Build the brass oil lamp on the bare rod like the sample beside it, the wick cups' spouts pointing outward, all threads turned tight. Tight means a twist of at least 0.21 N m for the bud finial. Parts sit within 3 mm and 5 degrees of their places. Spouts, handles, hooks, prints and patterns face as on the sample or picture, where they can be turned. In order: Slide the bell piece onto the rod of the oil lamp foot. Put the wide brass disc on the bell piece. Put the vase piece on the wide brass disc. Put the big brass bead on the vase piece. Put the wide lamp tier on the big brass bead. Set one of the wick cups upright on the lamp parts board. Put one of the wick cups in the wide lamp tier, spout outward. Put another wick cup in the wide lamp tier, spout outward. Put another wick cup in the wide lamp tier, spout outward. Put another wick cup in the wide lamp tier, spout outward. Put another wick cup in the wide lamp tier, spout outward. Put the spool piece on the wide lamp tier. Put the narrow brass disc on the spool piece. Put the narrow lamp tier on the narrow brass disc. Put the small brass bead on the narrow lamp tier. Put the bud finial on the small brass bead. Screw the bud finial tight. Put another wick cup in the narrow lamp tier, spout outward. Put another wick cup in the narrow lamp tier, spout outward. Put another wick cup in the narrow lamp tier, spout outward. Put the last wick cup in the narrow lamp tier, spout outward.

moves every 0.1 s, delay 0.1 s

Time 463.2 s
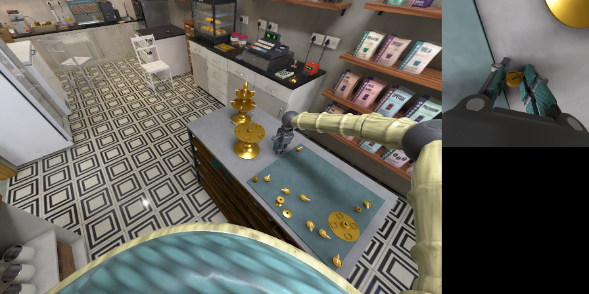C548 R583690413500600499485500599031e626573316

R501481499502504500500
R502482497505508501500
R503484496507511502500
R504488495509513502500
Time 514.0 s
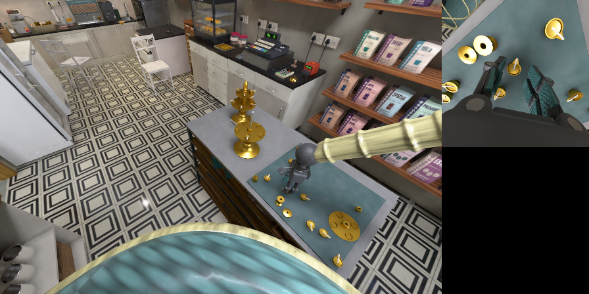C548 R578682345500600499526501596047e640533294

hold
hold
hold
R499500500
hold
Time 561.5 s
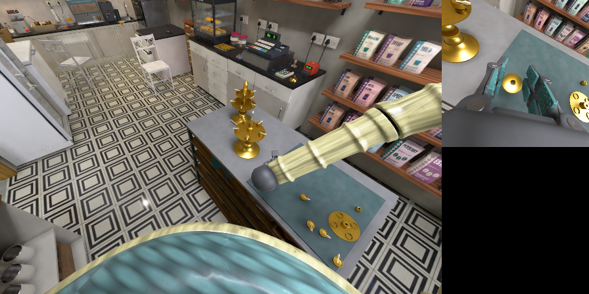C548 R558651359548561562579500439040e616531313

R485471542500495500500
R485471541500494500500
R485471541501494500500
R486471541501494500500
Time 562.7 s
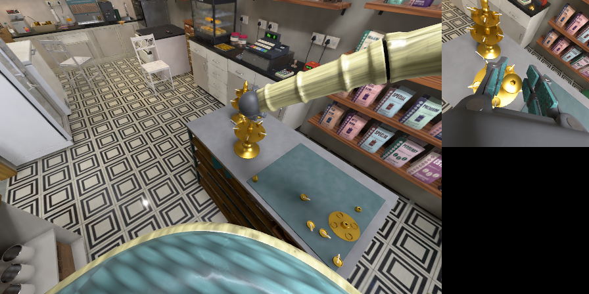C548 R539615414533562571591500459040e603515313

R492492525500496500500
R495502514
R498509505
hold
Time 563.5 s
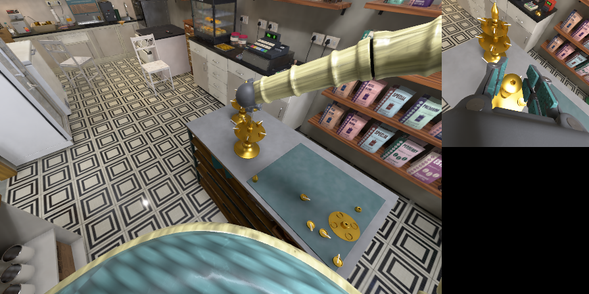C548 R537616421530562573592500462040e601517315

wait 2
R499501499
R498503499
R499505500
R500506500
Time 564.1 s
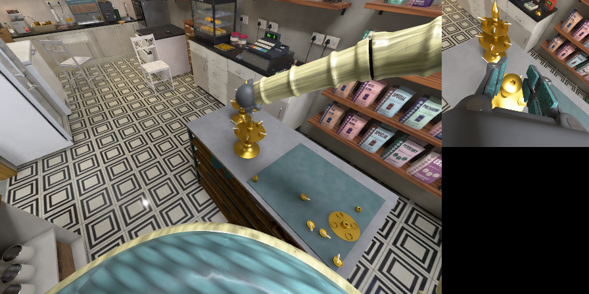C548 R537617421530562572592500462040e601518316

R500505500
R500503499
hold
R499500500
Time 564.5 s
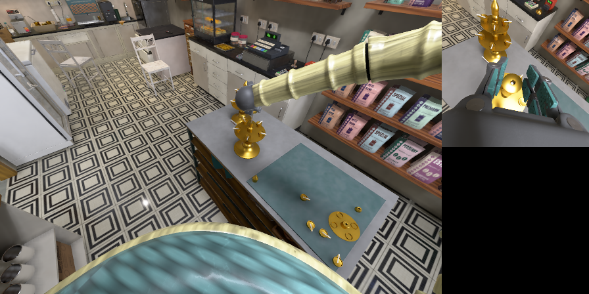C548 R537619421530562572592500462040e601519316

hold
hold
R500504500
R500509499
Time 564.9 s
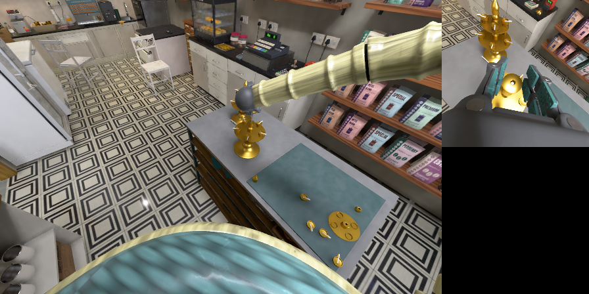C548 R537620421530562572592500462040e601520317

R500513499
R500515500
R499519500
R499522500
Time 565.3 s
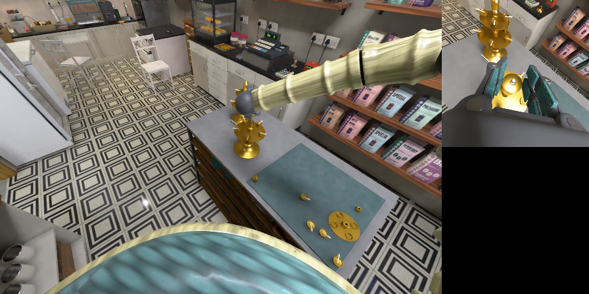C548 R537626421530562573592500462040e600524319

R500519500
R500514499
R500510499
R500509499
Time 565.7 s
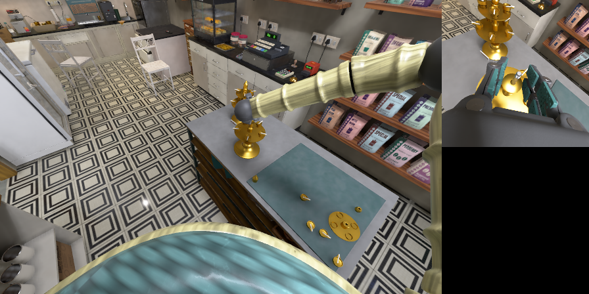C548 R536633421530562573592500462040e600528321

hold
hold
hold
hold
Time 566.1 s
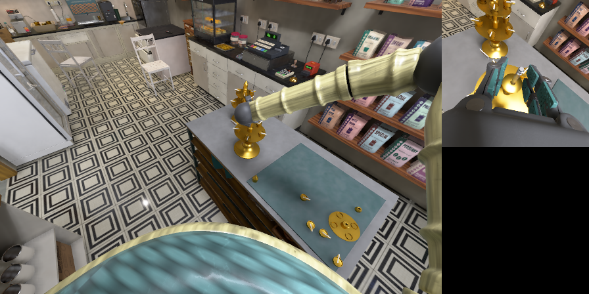C548 R537635421530562573592500462040e600529322

R499500500
hold
R499500500
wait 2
R500500500500500500515
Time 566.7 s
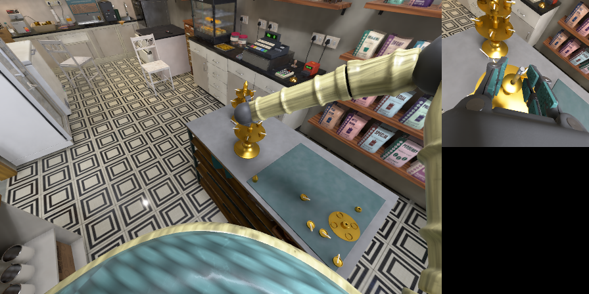C548 R536635421530562573592500462040e600530322

hold
hold
hold
R498497496
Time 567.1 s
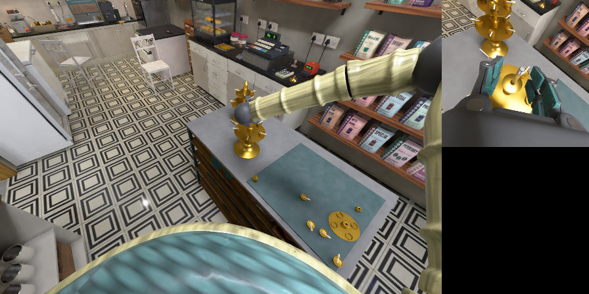C548 R536635421530562573592500462055e600530322

R495493490e498491497
R494489480e500487494
R494486468e504481489
R501488460500500500487
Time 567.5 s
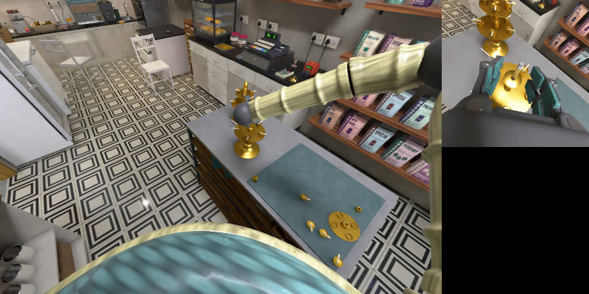C548 R535632415530562573592500462055e600524319

R512495455
R523504456500499500500
R531511458
R535515461
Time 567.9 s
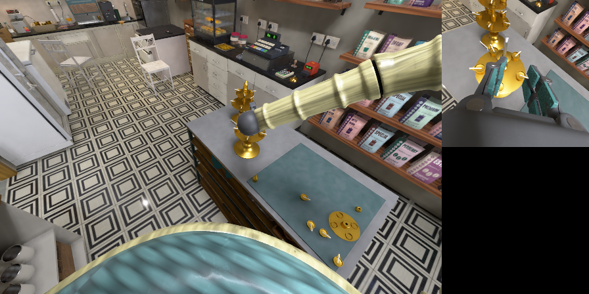C548 R541631396529561573593500463042e611520311

R536517462499499500500
R536517463
R536517464e532506478
R537518464500500500500e531507477
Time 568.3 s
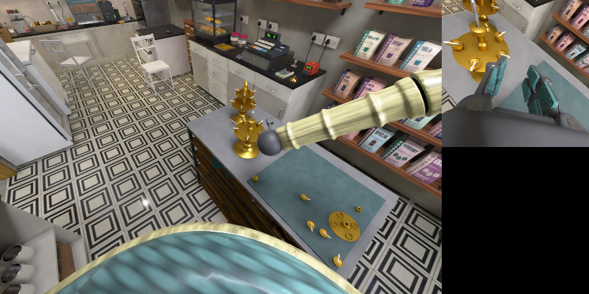C548 R556638380528562574593500464042e626523302

R536517464500499500500
R536517464
R536517464
R536517464e533511469
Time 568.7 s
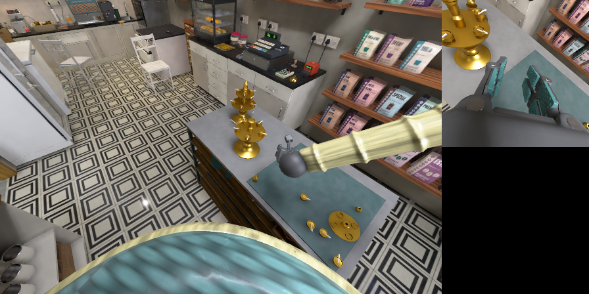C548 R574646362527562574594500465042e641528289

R536517464500499500500e531511466
R535517464
R536517464
R536517465500499499500
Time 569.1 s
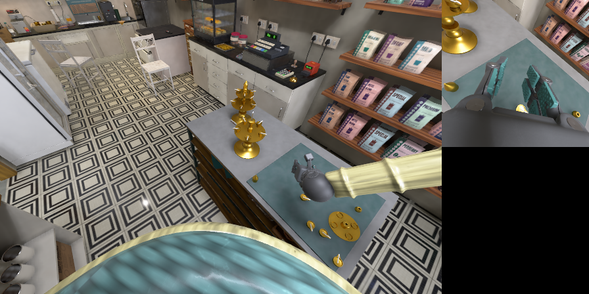C548 R590653347526561574594501467042e656534273

R536517464e528513454
R536517464
R535517464499500500500
R535517464499499500500
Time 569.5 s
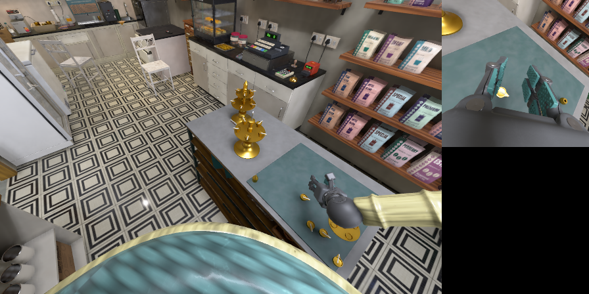C548 R604660333525561575595500468042e668540251

R536517464e520513439
R536517464500499500500e515513439
R536518465e512513438
R533520467e509515442
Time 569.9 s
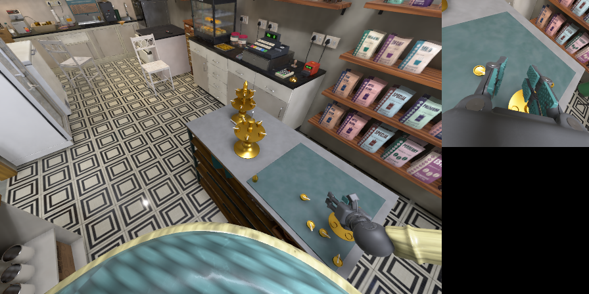C548 R620668317524562575595500470042e675546223

R528522471e506516453
R519521480500500500500
R510518491
R503513497
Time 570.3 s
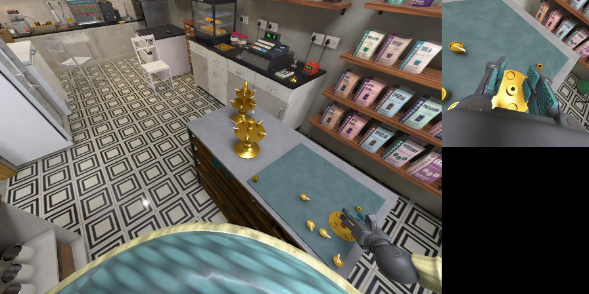C548 R630677307524561575595500470042e677553209

R500505500
hold
hold
hold
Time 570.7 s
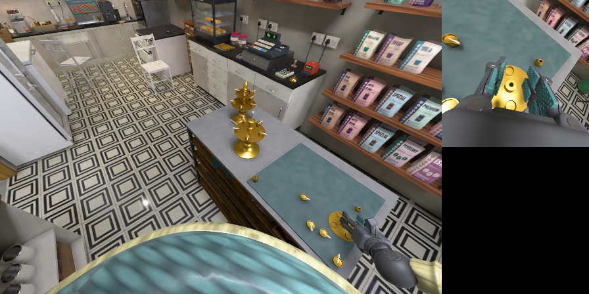C548 R631679306524561575595500470042e677554209

hold
R500499501
hold
hold
hold
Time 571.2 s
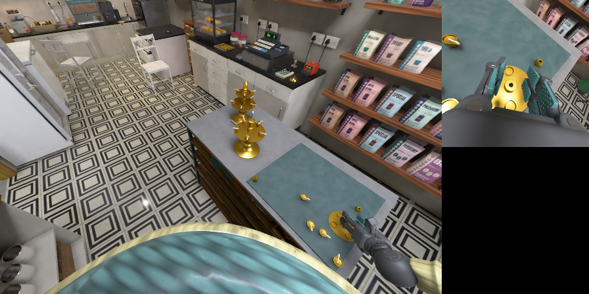C548 R631679306524562575595500470042e677554209

R499503500
R499507500
R499510500
R500510500
R500509500
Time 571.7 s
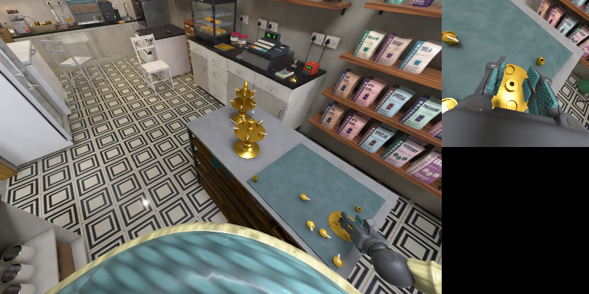C548 R631682306524562575595500470042e678557211

R499507500
hold
hold
hold
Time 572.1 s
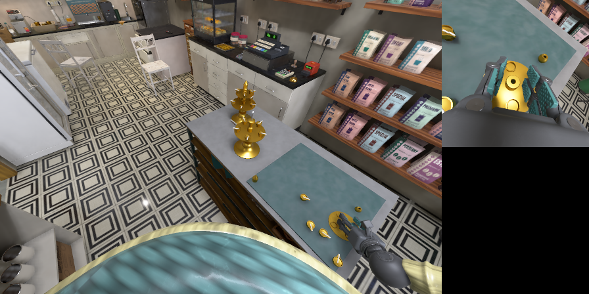C548 R631684306524561575595500470042e678559211

R499500500500500500460
R500500500500500500460
R500500500500500500460
R499500500500499500472
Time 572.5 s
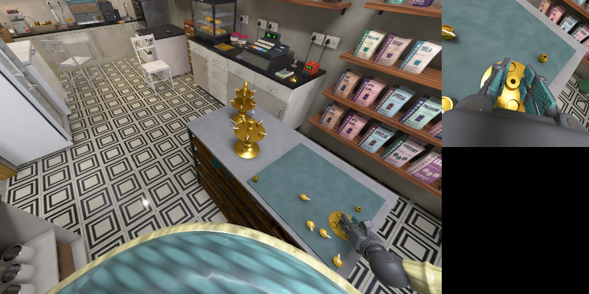C548 R631685306524561575595500470028e678559211

hold
hold
R499495500
R499487500
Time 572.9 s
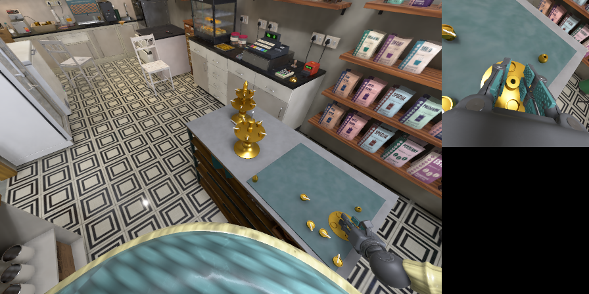C548 R631684306523562575596500470028e678559210

R496476505e497480500
R490465511500501499500
R483462520
R476464529500501500500
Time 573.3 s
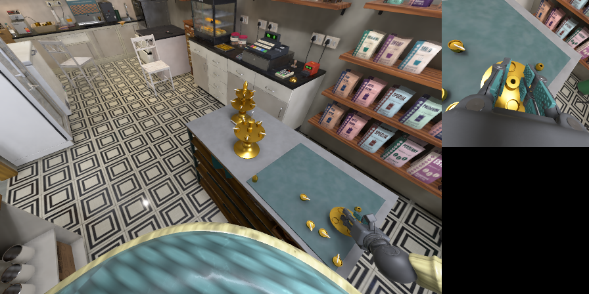C548 R627672311524562575595500470028e676548214

R471467535e489474549
R470471536e486475555
R469473537500501500500e483476556
R468474537e480478554
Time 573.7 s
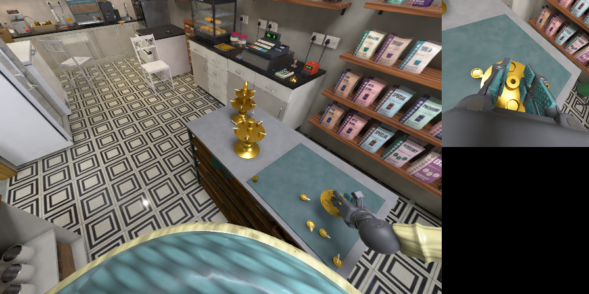C548 R615660326525562574595500468028e671537237

R468474537501500500500e478479549
R469474537501500500500
R470474537
R469474536501501500500
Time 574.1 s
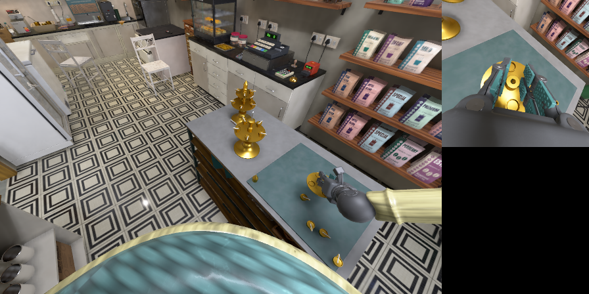C548 R602649342525562574595500468028e660527257

R468475536e470477540
R469475537
R469474537500500500500
R469474536500501500500
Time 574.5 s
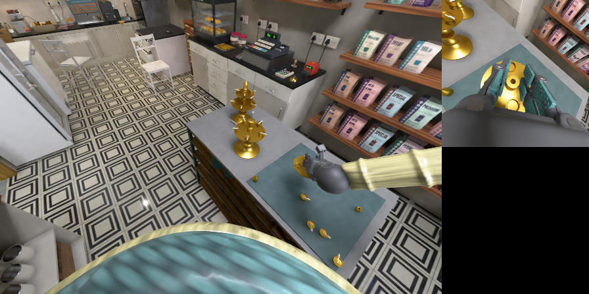C548 R588639358526562574594500467028e647517273

R469475536
R469475537
R469475537501500500500e465481524
R469476537501501500500e464482524
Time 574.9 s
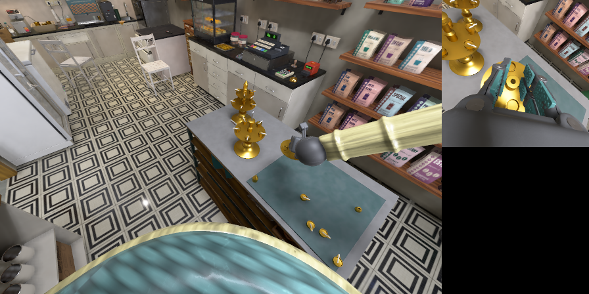C548 R575628374527562574594500465028e633509285

R469476537
R468476537
R469477537501501500500
R469479538
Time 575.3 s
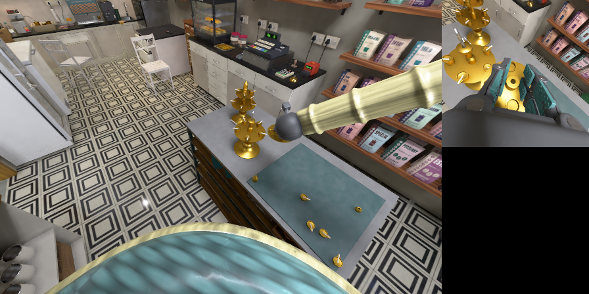C548 R562619391528562573593500464028e618504294

R467481539
R466482539500500500500
R467484538
R467486538e464501521
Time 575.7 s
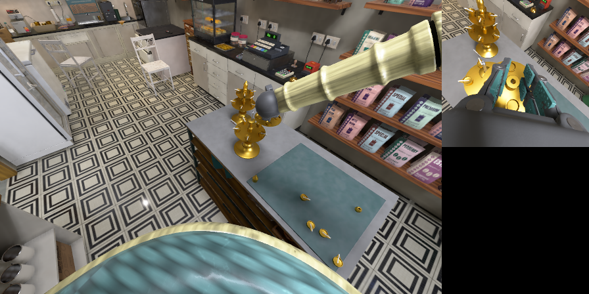C548 R547612408529562573593500463028e604503304

R471492535501501500500
R476498529
R485504519
R494509508
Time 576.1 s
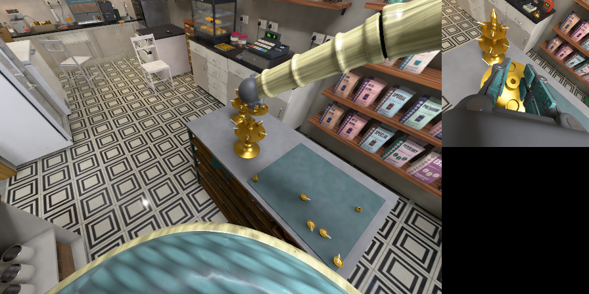C548 R537612421530562573592500462028e593506311

R499508501
R500504498
hold
hold
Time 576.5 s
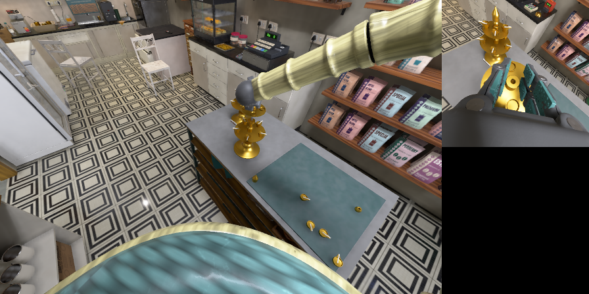C548 R536614421530561573593500462028e592507313

hold
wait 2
R501499499
hold
hold
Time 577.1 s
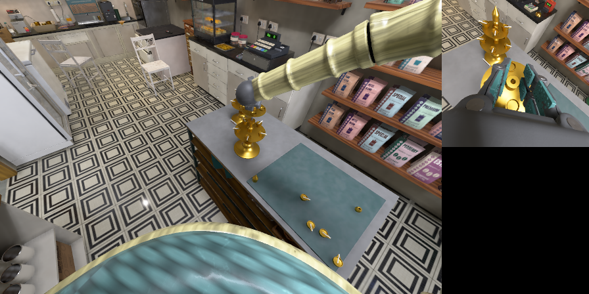C548 R537614421530562573593500462028e593507313

hold
R499499498
R498500497
R499501498
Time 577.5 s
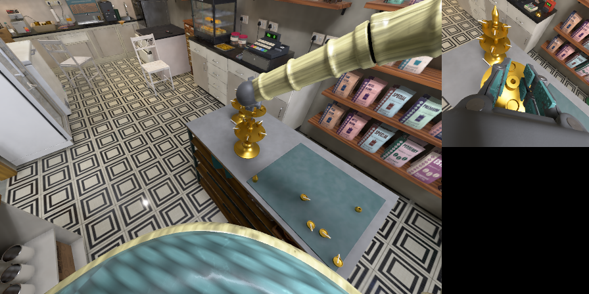C548 R537614420530562573593500462028e593507313

R499503499
R500505500
R500505500
R500503499
